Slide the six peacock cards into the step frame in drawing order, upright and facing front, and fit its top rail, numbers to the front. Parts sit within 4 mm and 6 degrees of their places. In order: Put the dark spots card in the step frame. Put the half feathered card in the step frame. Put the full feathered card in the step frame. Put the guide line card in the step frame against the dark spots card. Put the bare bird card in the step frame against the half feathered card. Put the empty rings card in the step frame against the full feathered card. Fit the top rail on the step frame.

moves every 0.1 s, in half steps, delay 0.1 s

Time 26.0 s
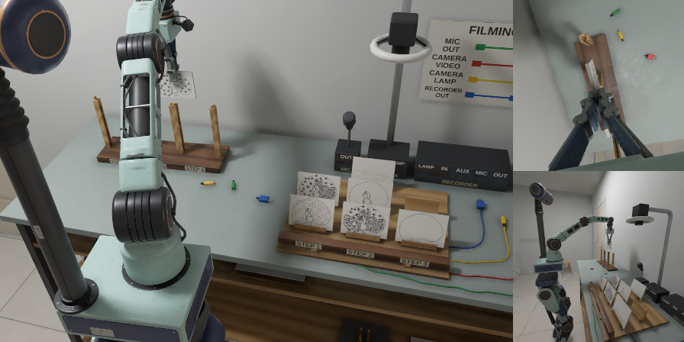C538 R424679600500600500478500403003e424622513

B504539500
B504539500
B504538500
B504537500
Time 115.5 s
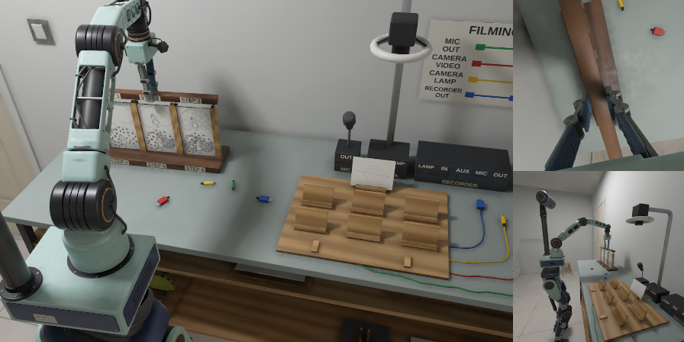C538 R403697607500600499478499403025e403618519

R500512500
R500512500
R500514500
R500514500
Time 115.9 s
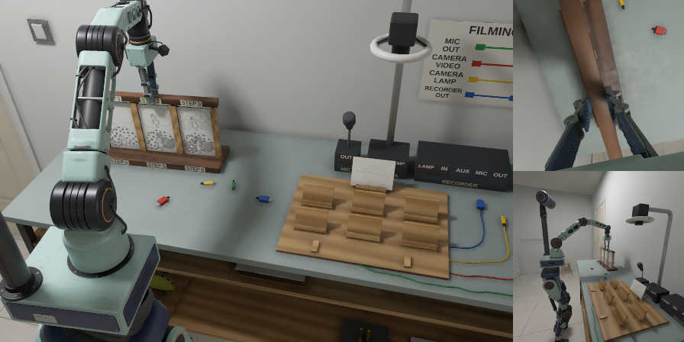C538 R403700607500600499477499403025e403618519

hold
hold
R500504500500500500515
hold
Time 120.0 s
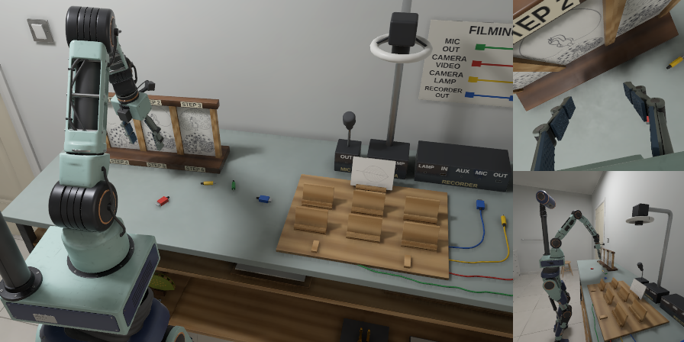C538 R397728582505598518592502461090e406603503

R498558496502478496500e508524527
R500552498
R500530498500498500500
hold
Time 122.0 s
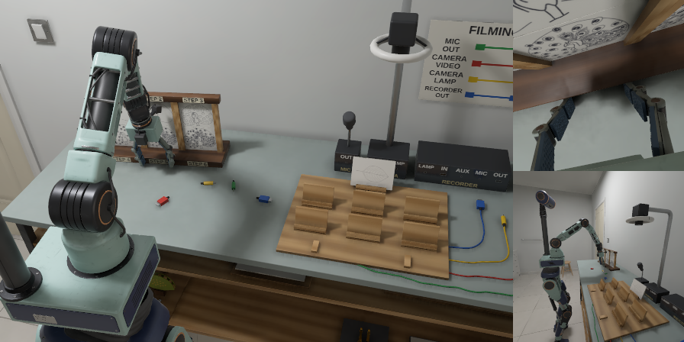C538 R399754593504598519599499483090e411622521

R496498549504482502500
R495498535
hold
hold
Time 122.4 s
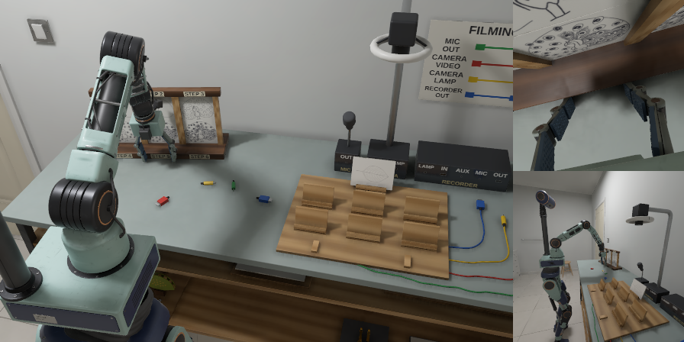C538 R400754600503598519600499490091e413626523

hold
hold
R491492489
R489482463
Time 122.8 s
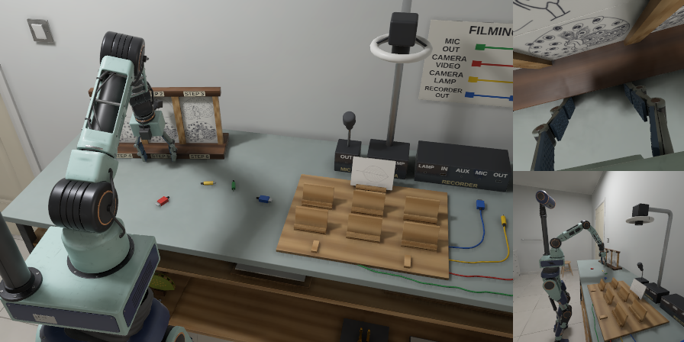C538 R400754600503598519600499491090e413626523

R493452440
R497420440
R497406444
R497406444e509432423
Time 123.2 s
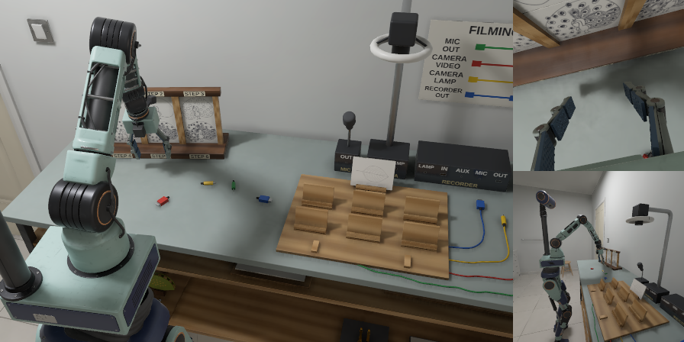C538 R398744590502598522600500493090e413613514

R497406444
R497408446
R496426456
R497450470
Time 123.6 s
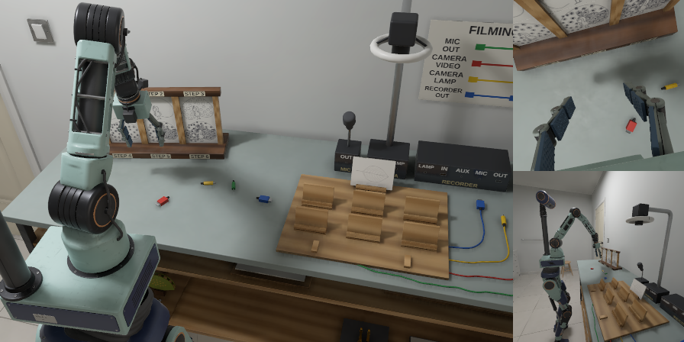C538 R398723578502598522600500493090e413599496

R499474486
hold
R498500500
hold
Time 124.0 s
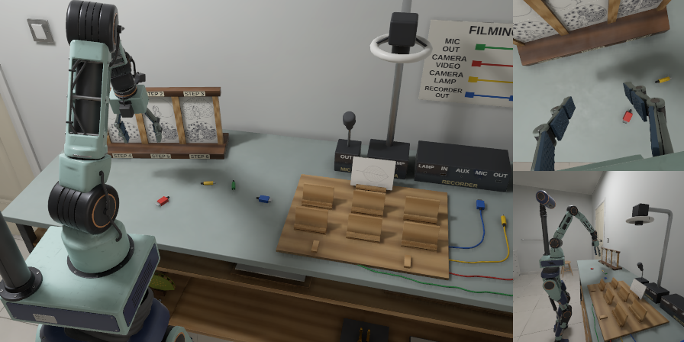C538 R397716574501598521600500493090e412596490

hold
hold
hold
hold
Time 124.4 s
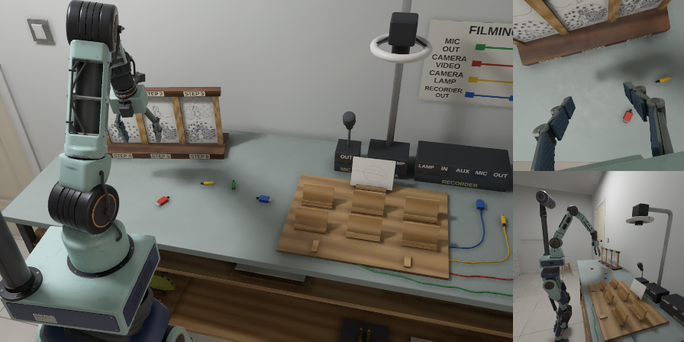C538 R397716574501598521600500493090e412596490

hold
hold
hold
hold
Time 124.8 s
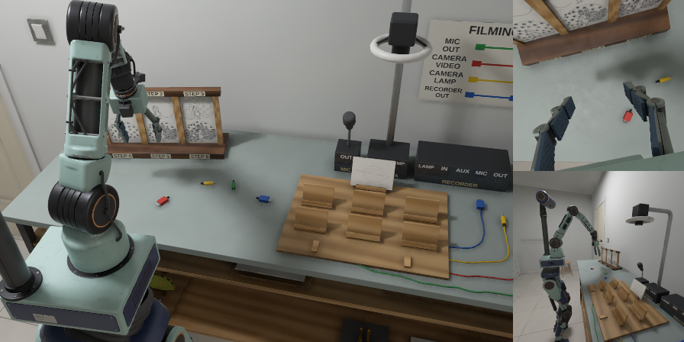C538 R397716574501598521600500493090e412596490

done
